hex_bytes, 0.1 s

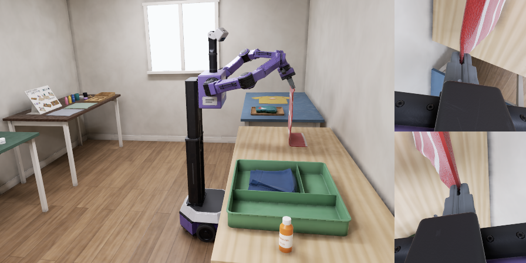R 642 386 2192, 42 91 -8, 89 -42 -17, 3. L 697 386 2488, 42 91 -8, -89 42 17, 4. Base. Camera 831, -1 30 95, 100 4 0

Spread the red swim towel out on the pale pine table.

7FB75784B800800800FFF8048A2858800800800FFF800800800
